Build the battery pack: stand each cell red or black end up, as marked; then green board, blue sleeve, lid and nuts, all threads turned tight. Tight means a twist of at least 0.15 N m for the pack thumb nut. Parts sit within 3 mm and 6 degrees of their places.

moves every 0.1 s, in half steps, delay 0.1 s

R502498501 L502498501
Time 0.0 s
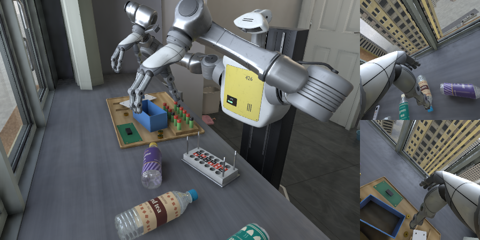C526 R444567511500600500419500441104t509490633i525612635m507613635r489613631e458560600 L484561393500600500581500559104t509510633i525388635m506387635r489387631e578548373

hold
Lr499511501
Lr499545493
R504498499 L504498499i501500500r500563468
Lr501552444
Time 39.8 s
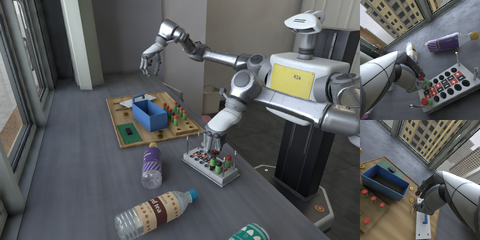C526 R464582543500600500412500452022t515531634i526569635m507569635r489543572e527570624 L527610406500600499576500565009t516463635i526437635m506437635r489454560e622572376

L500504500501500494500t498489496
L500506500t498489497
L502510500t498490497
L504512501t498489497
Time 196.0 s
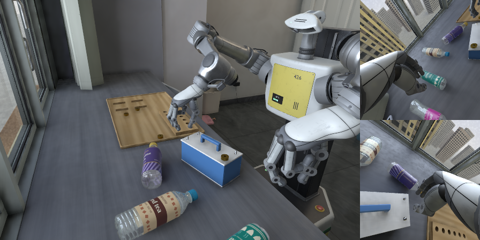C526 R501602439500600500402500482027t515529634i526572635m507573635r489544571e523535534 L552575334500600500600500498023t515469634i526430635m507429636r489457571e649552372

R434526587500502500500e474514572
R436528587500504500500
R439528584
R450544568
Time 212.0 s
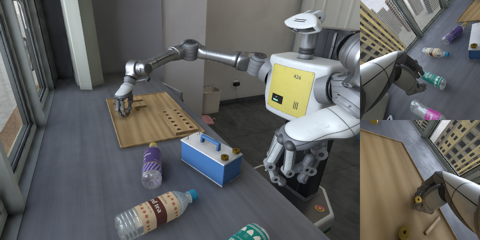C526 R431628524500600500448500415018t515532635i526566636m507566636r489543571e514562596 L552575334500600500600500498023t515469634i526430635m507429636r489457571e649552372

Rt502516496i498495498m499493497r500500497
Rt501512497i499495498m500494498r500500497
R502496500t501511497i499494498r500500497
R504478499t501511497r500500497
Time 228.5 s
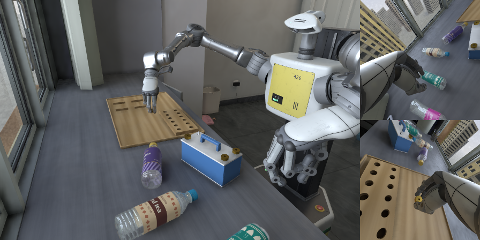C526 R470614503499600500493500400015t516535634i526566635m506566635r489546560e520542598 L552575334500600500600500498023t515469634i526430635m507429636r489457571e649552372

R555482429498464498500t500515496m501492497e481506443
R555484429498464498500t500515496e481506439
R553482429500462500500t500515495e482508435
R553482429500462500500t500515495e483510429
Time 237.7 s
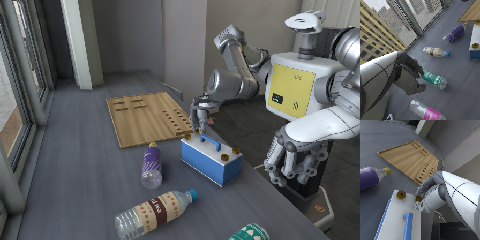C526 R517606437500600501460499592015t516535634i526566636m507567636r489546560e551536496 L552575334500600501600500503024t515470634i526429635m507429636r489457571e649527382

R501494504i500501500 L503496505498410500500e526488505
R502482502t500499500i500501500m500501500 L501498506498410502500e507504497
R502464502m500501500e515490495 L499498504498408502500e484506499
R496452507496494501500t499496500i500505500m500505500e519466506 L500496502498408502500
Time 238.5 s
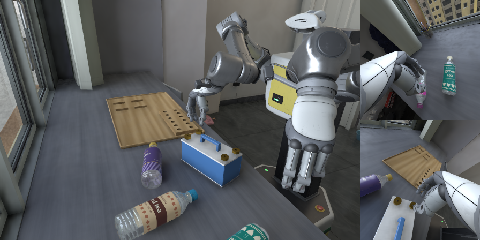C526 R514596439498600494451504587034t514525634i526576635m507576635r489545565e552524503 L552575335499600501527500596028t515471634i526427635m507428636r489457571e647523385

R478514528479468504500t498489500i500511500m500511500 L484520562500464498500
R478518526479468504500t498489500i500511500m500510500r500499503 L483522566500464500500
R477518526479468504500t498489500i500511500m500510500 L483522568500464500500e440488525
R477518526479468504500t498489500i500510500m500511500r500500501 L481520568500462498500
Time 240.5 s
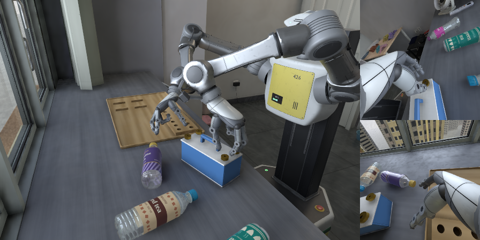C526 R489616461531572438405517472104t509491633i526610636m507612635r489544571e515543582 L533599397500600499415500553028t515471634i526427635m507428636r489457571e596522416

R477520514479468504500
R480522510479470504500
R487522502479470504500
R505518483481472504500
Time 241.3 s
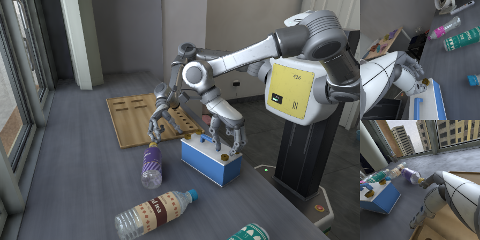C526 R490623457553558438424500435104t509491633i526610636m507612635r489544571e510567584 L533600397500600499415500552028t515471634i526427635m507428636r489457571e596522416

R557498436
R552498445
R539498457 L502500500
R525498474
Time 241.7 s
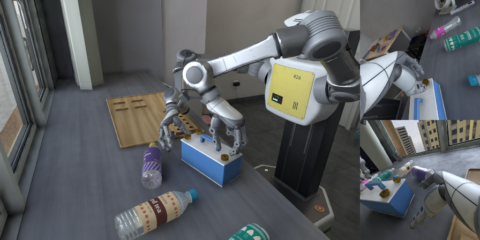C526 R502623444554558438425500434104t509491633i526610636m507612635r489544571e508573577 L533600397500600499415500552028t515471634i526427635m507428636r489457571e596522416

R512498490
hold
hold
hold
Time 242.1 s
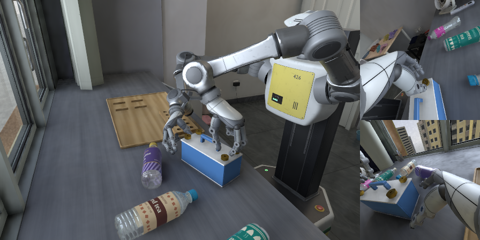C526 R505623441553558438424500434104t509491633i526610636m507612635r489544571e508575574 L533600397500600499415500552028t515471634i526427635m507428636r489457571e595522416

hold
hold
R502498498
hold
R502498498
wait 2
R512500490 L502512500502500500500
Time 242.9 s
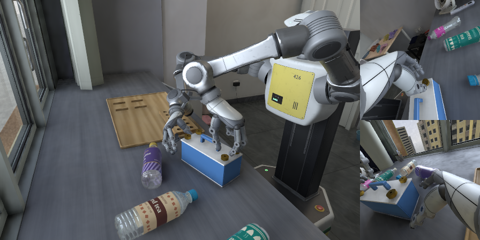C526 R505623440553558438424500434104t509491633i526610636m507612635r489544571e508575574 L533600397500600499415500552028t515471634i526427635m507428636r489457571e596522416

R522500480500502500500 L502524500
R528500473 L502528498
R528498471 L502522498
R523498476 L502512500
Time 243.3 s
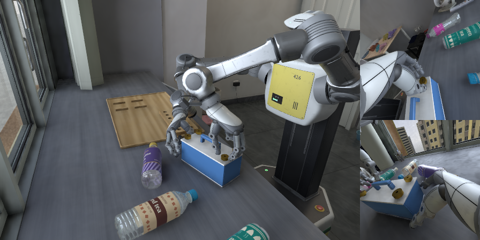C526 R509623436553558438424500435104t509491633i526610636m507612635r489544571e508578571 L533605397500600500415500552028t515471634i526427635m507428636r489457571e595524415

R520498482e499502475
R512498490
hold
hold
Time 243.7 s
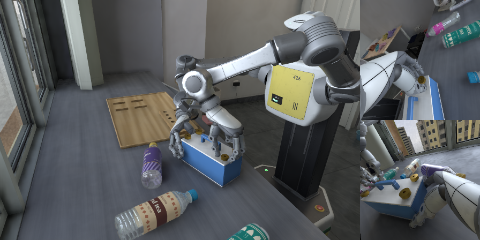C526 R511623433553558438424500435104t509491633i526611635m507612635r489544571e508578567 L533606397500600500415500552028t515471634i526427635m507428636r489457571e594526415

hold
Ri500502499
Rt500503500m500498500
Rt500502500m500495500
hold
Rm500495500
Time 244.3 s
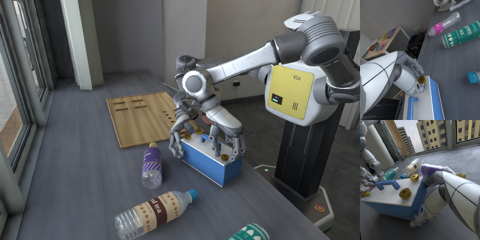C526 R511623433553557438424500435101t509493633i525610636m507610635r489544571e508578567 L533606397500600500415500552028t515471634i526427635m507428636r489457571e595526415

Rm500495500
Rm500495500
Rm500495500
Rm500495500
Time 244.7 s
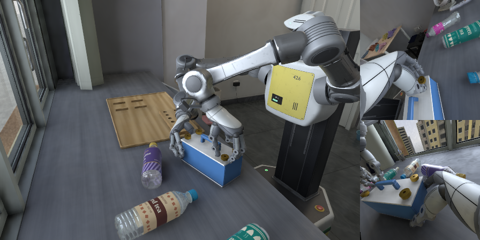C526 R511623433553558438424500435098t509493633i525610636m507603635r489544571e508578567 L533606397500600500415500552028t515471634i526427635m507428636r489457571e595526415

Rm500495500
Rm500495500
Rt500503501i500502500m500499500
Rt500515502i500496501m500494499r500500498
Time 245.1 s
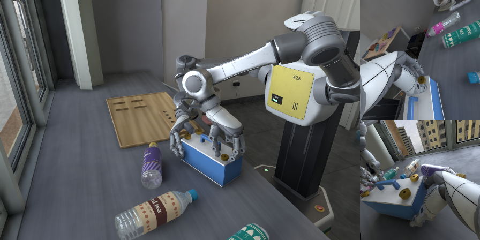C526 R511623433553558438424500435095t509493633i525610636m507598635r489544571e508578567 L533606397500600500415500552028t515471634i526427635m507428636r489457571e595526415

Rt501528503i500490503m500488499r500500497
Rt501534501i499485503m499483498r500500497
Rt500531500m499482498r500500497
R502498498t500531499m499480497r500500497
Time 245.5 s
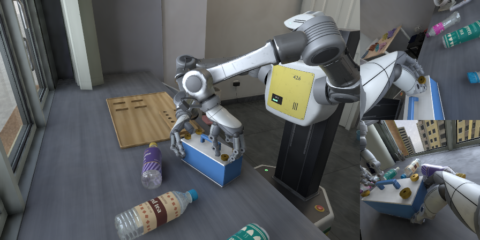C526 R512623433553557438424500435085t510500635i525604637m507598635r489544568e508578568 L533606397500600500415500552028t515471634i526427635m507428636r489457571e595526415

Rt500531500i500490502r500500497
Rt500531500r500501497
Rt500531500r500501497
Rt500531500r500501497 Lt500497500i500501500m500502500
Rt499531500r500501497 Lt501494500i500504500m500506500
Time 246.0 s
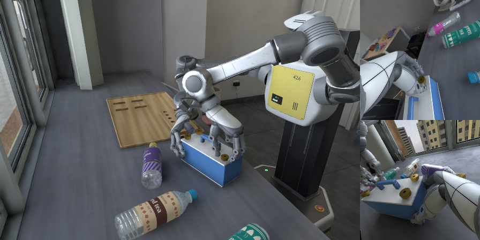C526 R512623433553557438424500435086t510499634i525605637m507597635r489545563e508579567 L533606397500600500415500552028t515471634i526427635m507428636r489457571e595526415

Rt499531500 Li500504500
Rt499531500r500501498 Lt501495500i500504500m500506500
Rt499531500m500482498r500501499 Lt500500499i500504500m500501499
Rt499531500 Li500504500
Rt499531500 Li500502500m500500499
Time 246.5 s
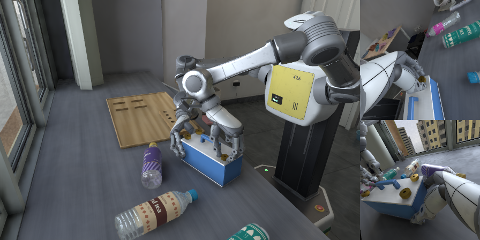C526 R512623433553557438424500435086t510499634i525605637m507597635r489546560e508579568 L533606397500600500415500552018t516467635i526432635m507432636r489457571e595526415

Rt498531500 Lt501492499m500505499
Rt498531500 Lt501487497i499504498m500508497r500500497
Rt498531500 Lt501487497i499505498
Rt498531500 L502498500500508500500t501488497r500500497
Rt498531500 L504498499500546500500t501489497r500500497
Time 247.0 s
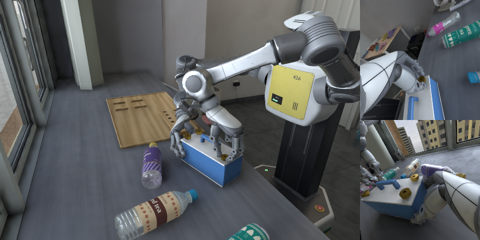C526 R512623433553557438424500435086t510499634i525605637m507597635r489546560e508579568 L533606397500600500415500552016t516465634i526434635m507433635r489457568e595526415

Rt498531500 L504498499500588502500t501489497r500500497e544468474
Rt498531500 L504498499500608502500t501488497m499508498r500500497
Rt498531500 L504498499500612500500t501486496i499505498m499508497r500499497
Rt497531500 L502500498502612500500t501484495i499506498m499508497r500499497e576486444
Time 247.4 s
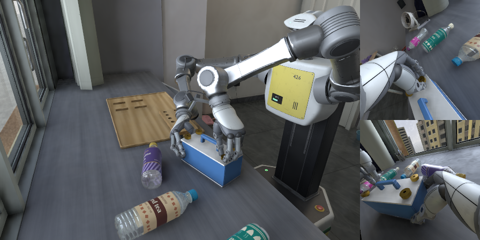C526 R512623433553557438424500435086t510499634i525605637m507598635r489546560e508579567 L533606397500600500462500593015t516466634i526434635m507434636r489457565e603520410

Rt497531499 L502500498502612500500t501483494m500508496
Rt497531499 L502498498502612502500t501482495r500499498
Rt497531499 L502498498502612502500t501483495e593524431
Rt497531500i500490502 L502498498502612502500t501483495m500508497r500499499
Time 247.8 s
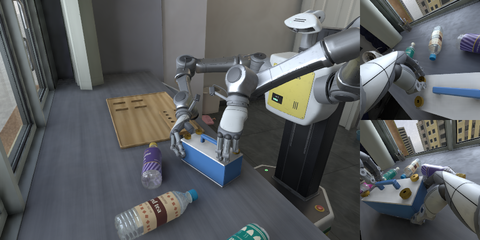C526 R512623433553557438424500435086t510499634i525605637m507597635r489546560e508579567 L533606397501600500542499591015t516465634i526435634m506434635r489455562e621519397

Rt497531500 L502500498502610502500t501482494r500498499e581532449
Rt497531500 L502500498502604502500t501483494
Rt497531500 L502498498502598502500t501483494
Rt497531500 L500500498502590502500t500483495
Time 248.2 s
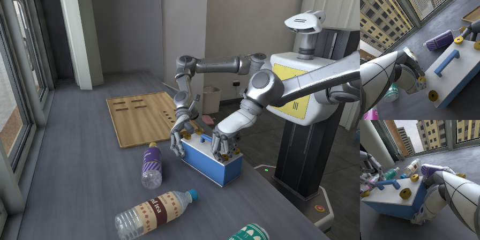C526 R511623433553557437424500435086t510499634i525606637m507597635r489546560e508579568 L534606397502600500594498534014t516465634i526435635m506434635r489453560e638524386

Rt497532500 L500498498502580502500t500483495e507522485
Rt497532499 L498498498502576500500t500483495e498552471
Rt496531499 L498500498502578500500t500483495e488588459
Rt496531499 L500500498502586500500t500482494i499505499e476606458
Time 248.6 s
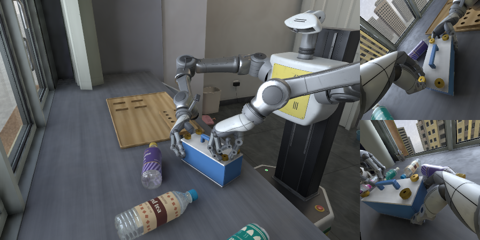C526 R511623433553557437424500435086t510499634i525606637m507597635r489546560e508579567 L534606397501600499597498475015t516466634i526435634m506434635r489453560e642530382

Rt496531500 L500498498502594500500t500482494
Rt496531500 L500498500502602500500t500483494
Rt496531500 L500500502502610498500t500484494
Rt496532499 L500500502502612498500t500484495m500509496e384550528
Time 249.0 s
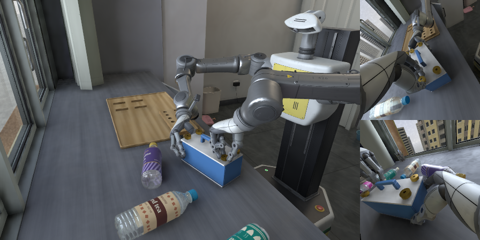C526 R511623433553557437424500436086t510499634i525605637m507597635r489546560e508579568 L534606396500600498557499418014t516464634i526434635m506434636r489453560e635548376

Rt496532499 L499500504502614498500t500484495
Rt496532500 L499500504500614498500t500484495e377528557
Rt496532500 L501500504501600496500t500484495e390512562
Rt496532499 L501498504501558496500t500484495
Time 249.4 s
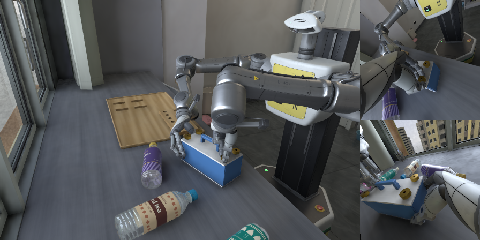C526 R511623433553557437424500436086t510499634i525605637m507597635r489546560e508579568 L534606396499600500479499402014t516465634i526434635m507434635r489453560e613556383

Rt496532499 Lt500484495
Rt496532499 Lt500483494
Rt495532499 Lt499484495m500508497
Rt495532499i500490502 Lt499491497i499503499m500505498
Rt495532499 L502496502t500498500i500501500m500501500
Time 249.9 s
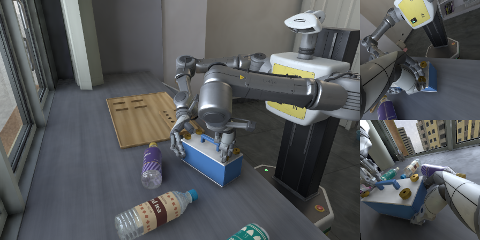C526 R512623433553557437424500435086t510499634i526605637m507597635r489546560e508579568 L534606396500600500463500407015t516465634i526434635m507434635r489453560e605556388

Rt495532499 L502492502t500501500i500499500m500499500
Rt495532499 L502484502
Rt495532499m500483498 L502478502500486502500i500499500
Rt495532499 L502484502500446502500t500501500i500499500m500499500
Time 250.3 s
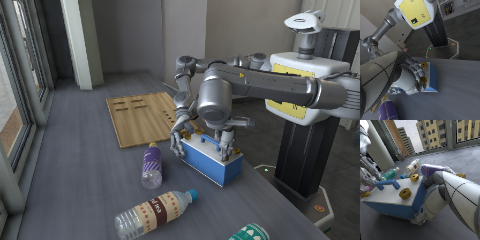C526 R512623433553557437424500435086t510499634i526606637m507597635r489546560e508579568 L533604397500600500464500407017t516466634i526433635m507433636r489453560e605555388

Rt495531499 L504494501500408500500t499504500i500496500m500496500r500502504e578480458
Rt495531499 L504498499500390500500r500503507
Rt495532499 L504496501500386500500r500503507
Rt495531499 L504498503502386502500i499499500r500501506e601460473
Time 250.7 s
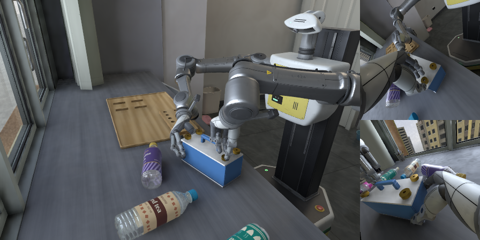C526 R512623432553557437424500435086t510499634i526606637m508597635r489546560e508579568 L533603396501600498529498404024t515469634i526429635m507429636r489456566e620550381

Rt495531499 L504498503501390504500r500500504
Rt495531499 L504498501500396502500r500500503
Rt495531499 L502498502500400502500e548434516
Rt495531499 L501498504499408504500
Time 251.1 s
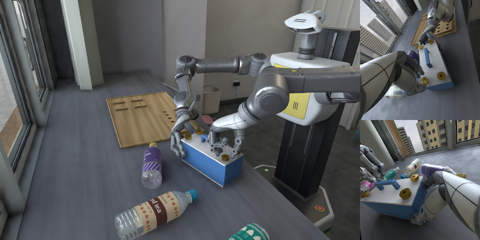C526 R512623432553557438424500435086t510499634i526606637m508597635r489546560e508579567 L534603396502600499589498454025t515470634i525429635m507429636r489457571e639541378

Rt495532499 L503496505499414504500e511444525
Rt495532499 L503498505500414502500
Rt495532499 L501500504500406502500e480488510
Rt495532499 L500500502500396502500
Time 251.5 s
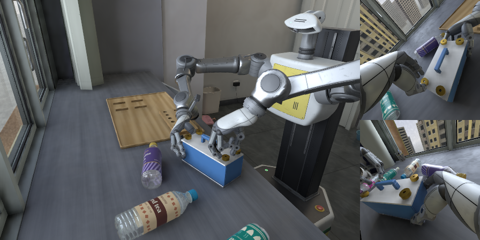C526 R512623432553557438424500435086t510499634i526606637m508597635r489546560e508579567 L534603397502600501599498517025t515470634i525429635m507429636r489457571e643529382

Rt495532499i499490502 L500500502498390502500
Rt495532499 L499498504498388500500e414474542
Rt495532499 L502498502498388500500
Rt495532499 L502498502496388497500e398474563
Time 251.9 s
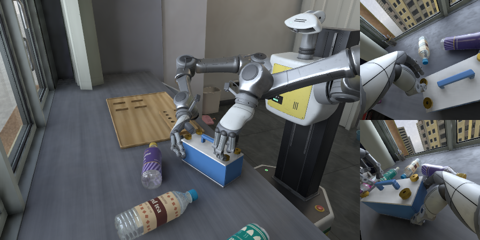C526 R512623432553557438424500435086t510499634i526606637m508597635r489546560e508579567 L533603397500600502556498583025t515470634i525429635m507429636r489457571e632526387

Rt495532499 L502498502496388497500
Rt495532499 L502498502496388497500e399494570
Rt495532499 L502498500498388498500
Rt495532499 L502496502498388498500
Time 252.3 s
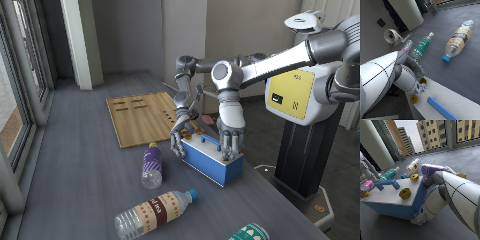C526 R512623432553557438424500435086t510499634i526606637m508597635r489546560e508579567 L533603396499600501478499597025t515470634i525429635m507429636r489457571e613522399

Rt495532499 L504500503499388496500e413518566
Rt495532499 L504502503501398496500e424518565
Rt495532499 L501510504500438498500
Rt495532499 L502520502
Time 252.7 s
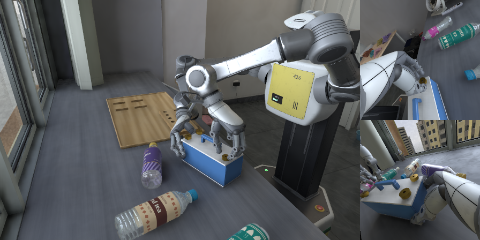C526 R512623433553557438424500435086t510499634i526606637m508597635r489546560e508579567 L533603397499600501417499556025t515470634i525429635m507429636r489457571e598524412

Rt495532499 L504516501
Rt494532499 L504504501498500500500
Rt494532499
Rt494532499 L502498500500500500500
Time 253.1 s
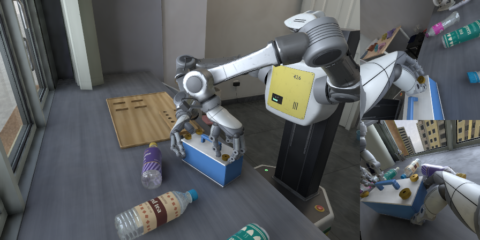C526 R512623433553557438424500435086t510499634i526606637m508597635r489546560e508579567 L534606397500600500415500553025t515470634i525429635m507429636r489457571e595526413

Rt494532499 Lt500499500i500502500m500503500
Rt494532499 Lt501496500i500505500m500506500
Rt494532499
Rt494532499 Lt501496500i500505500m500500499
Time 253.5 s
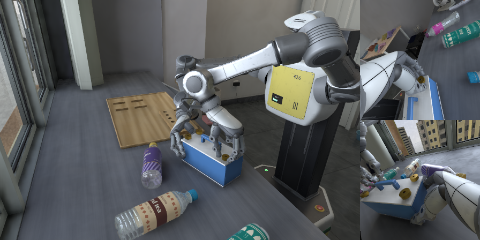C526 R512623433553557438424500435086t510499634i526606637m508597635r489546560e508579567 L534606397500600500415500553020t516468634i525432635m507431636r489457571e595526413

Rt494532499 L502498502t501497500i500505500
Rt494532499 Lt500501500i500505500
Rt494532499 Lt500497499i500502499m500505499
Rt494532499 Lt501490497i499505498m500509498r500500497
Rt494532499i500491501 Lt501483495i498508497m499510497
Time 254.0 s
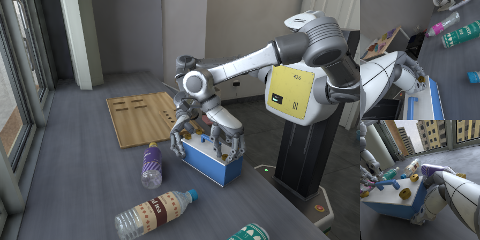C526 R512623433553557438424500435086t510499634i526606637m508597635r489546560e508579567 L534606397500600500415500553017t516466634i526435636m507430635r489457571e595526413

Rt494532499 Lt501484495r500500497
Rt494532499i500493501 L502498500500510500500t501487496i499507497r500500497
Rt494532499m499482498 L504498501500550500500t501488497r500500497
Rt494532499i500496501 L506498501500590500500t501487496r500500497
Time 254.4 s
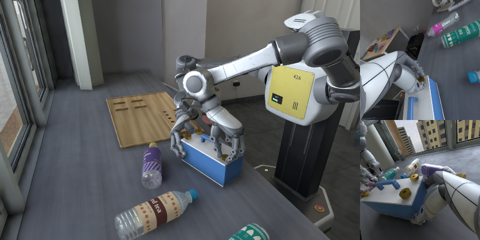C526 R512623433553558438424500435084t510499634i526602637m508597635r489546560e508578567 L533606397500600500416500555014t516465634i525435635m506432635r489457567e595526413

Rt494532499 L508498502500608500500t501485495r500499497e563470461
Rt494531499 L508498500500612502500t501484495m500508497r500499497e572476453
Rt494531499 L508498500500612502500t501483495r500499497e583488441
Rt494531499 L509498498500612500500t501484495e588502434
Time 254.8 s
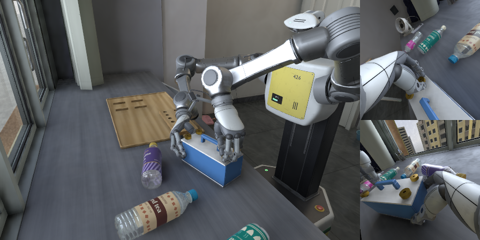C526 R512623433553557438424500435085t510499634i526603637m508597636r489546560e508578567 L534606397500600500474500597014t516466634i526436635m506433635r489456563e608520405

Rt494531499 L509498496500612500500t501484495r500499498e593516431
Rt494531499 L509498496500612502500t501484495e597526431
Rt494531499 L507498493502612502500t501484495r500498499e594534437
Rt494531499 L507498493502610500500t501484495e583534449
